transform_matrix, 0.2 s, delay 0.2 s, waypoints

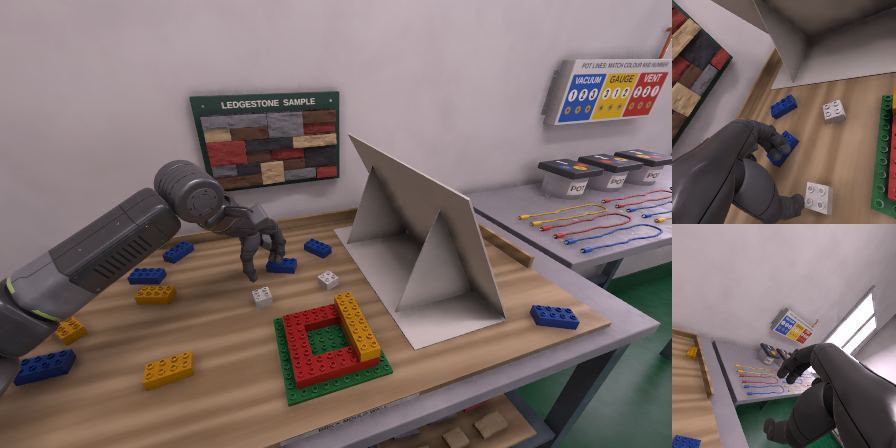R 450 -367 360, 49 -18 -85, 80 -30 52, 51, tips 15 14 124, 24 79 125, 7 80 125, -10 40 66, -21 39 60. L 636 164 79, 1 0 -100, -91 41 -1, 51, tips 15 -14 124, 24 -80 125, 6 -80 125, -10 -40 66, -22 -39 60. Base. Camera 176 3 427, 88 4 -48, 4 -100 -1
right matrix: 0.345 0.800 0.490 0.450 0.939 -0.297 -0.176 -0.367 0.005 0.521 -0.853 0.360; gripper: 0.051; thumb: 0.015 0.014 0.124; index: 0.024 0.079 0.125; middle: 0.007 0.080 0.125; ring: -0.010 0.040 0.066; little: -0.021 0.039 0.060
left matrix: -0.413 -0.911 0.008 0.636 -0.911 0.413 -0.003 0.164 -0.001 -0.009 -1.000 0.079; gripper: 0.051; thumb: 0.015 -0.014 0.124; index: 0.024 -0.080 0.125; middle: 0.006 -0.080 0.125; ring: -0.010 -0.040 0.066; little: -0.022 -0.039 0.060
base: 0.000 0.000 0.000

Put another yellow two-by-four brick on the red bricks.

right matrix: 0.340 0.800 0.495 0.450 0.940 -0.290 -0.177 -0.365 0.002 0.525 -0.851 0.361; index: 0.023 0.080 0.125; middle: 0.007 0.081 0.125; ring: -0.010 0.040 0.065
left matrix: -0.416 -0.909 0.006 0.635 -0.909 0.416 -0.001 0.167 -0.002 -0.006 -1.000 0.078; index: 0.024 -0.080 0.126; middle: 0.006 -0.080 0.126; ring: -0.010 -0.040 0.065; little: -0.021 -0.039 0.060
base: 0.009 -0.034 0.083
